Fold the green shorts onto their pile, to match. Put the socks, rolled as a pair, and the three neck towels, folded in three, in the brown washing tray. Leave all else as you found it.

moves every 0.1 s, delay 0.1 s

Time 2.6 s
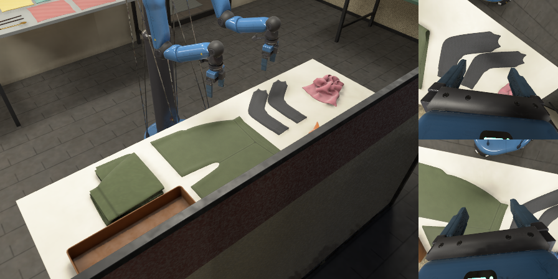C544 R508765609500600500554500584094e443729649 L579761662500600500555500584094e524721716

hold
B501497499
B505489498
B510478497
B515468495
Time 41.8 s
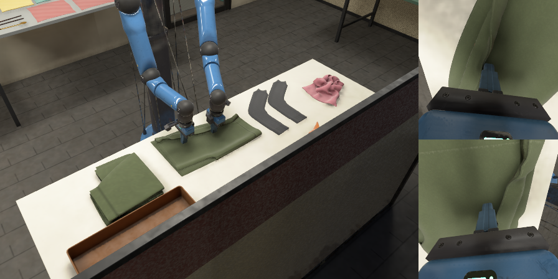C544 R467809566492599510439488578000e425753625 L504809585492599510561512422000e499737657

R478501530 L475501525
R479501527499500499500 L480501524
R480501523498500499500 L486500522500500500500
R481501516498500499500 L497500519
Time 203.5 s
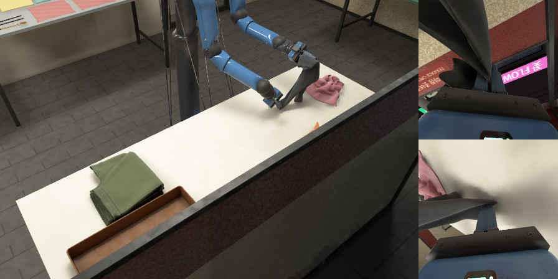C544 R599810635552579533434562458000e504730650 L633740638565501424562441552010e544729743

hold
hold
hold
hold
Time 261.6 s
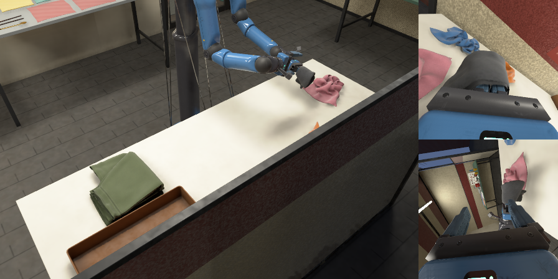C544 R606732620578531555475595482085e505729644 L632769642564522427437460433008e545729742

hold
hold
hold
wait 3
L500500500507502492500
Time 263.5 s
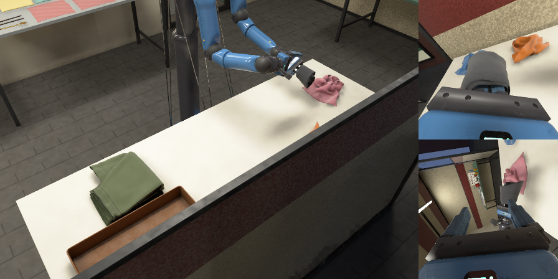C544 R606732620578531555475595482085e505729644 L632769642564522427428550452008e545729742

hold
hold
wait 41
R502506501500499502500
R505513503500498505503
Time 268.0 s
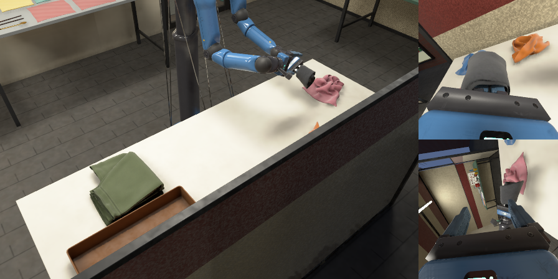C544 R606733620578532555474595482085e505729644 L632769642564522427428550452008e545729742

R508518506500497507500
R510521508500497509504
R511523509500497510500
R511524511500496511503
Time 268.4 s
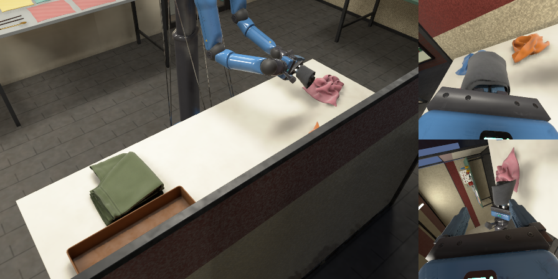C544 R610741623571540558464591481089e508728642 L632769642564522427428550452008e545729742

R512525513500495512500
R513525514499496512500
R513524515499496511500
R513523516500497510500
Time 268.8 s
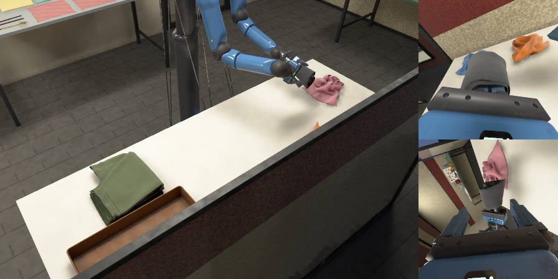C544 R615752628559552562450584478092e515726639 L632769642564522427428550452008e545729742

R514520516500498506500
R514517516 L499499501
R513514516
R512512516
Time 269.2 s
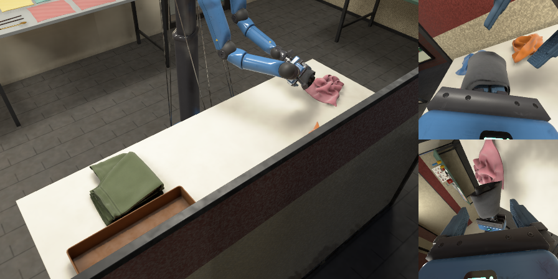C544 R621761636553556564445580476092e521724639 L632769642564522426428550452008e545729742

R511509514
R509507511 L500500500
R505504506
hold
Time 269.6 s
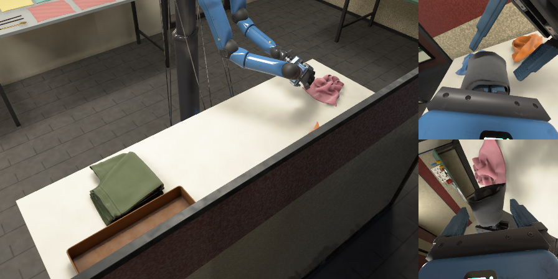C544 R626765641553556564445580476092e524724640 L632769642564522426428550452008e545729742

hold
hold
hold
R502502503
R505506507
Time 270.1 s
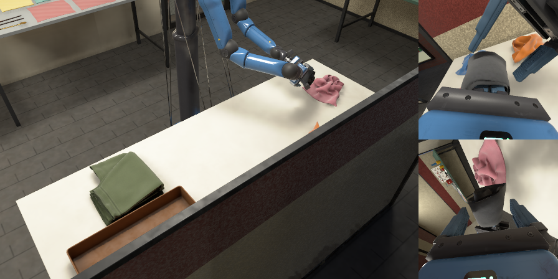C544 R626765641553556564445580476092e524724640 L632769642564522426428550452008e545729742

R508508510
R509509511
R509509511
R509509511
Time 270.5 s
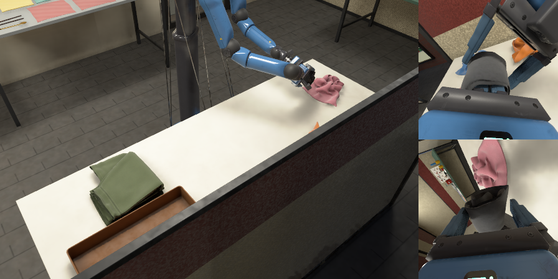C544 R630769646553556564445580476092e526723640 L632769642564522427428550452008e545729742

R507507510
R506506508
R503503504500501500500
hold
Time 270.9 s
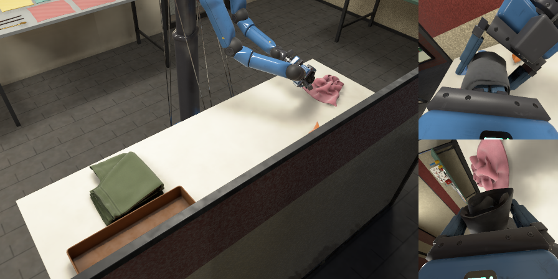C544 R633772649553556564445580476092e529722641 L632769642564522426428550452008e545729742

hold
R500500500500500500492
R500500500
hold
hold
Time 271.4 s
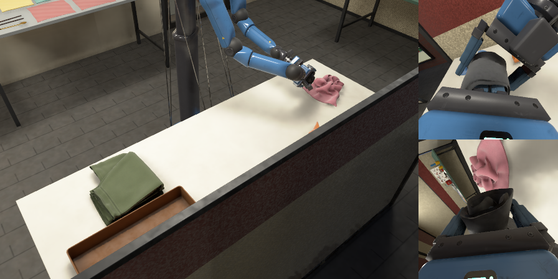C544 R633772650554556563445580477088e529722641 L632769642564522426428550452008e545729742

hold
hold
R500499500500500500491
hold
hold
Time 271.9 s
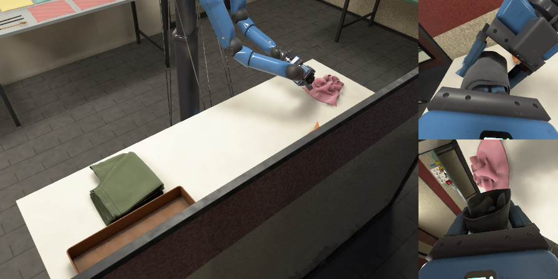C544 R633772649554556563445580477075e529722641 L632769642564522426428550452008e545729742

hold
R499500500500500500490
hold
hold
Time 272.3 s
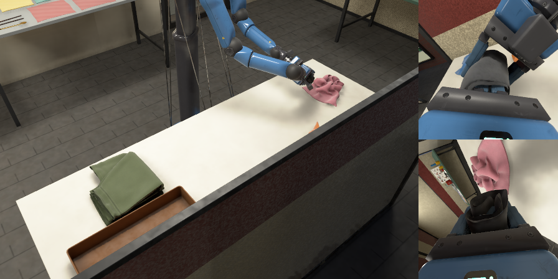C544 R633772649554556563445580477066e529722641 L632769642564523426427550452008e545729742

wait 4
R499501500500500500494
hold
hold
hold
L501498500502500497500
L501498500507502491500
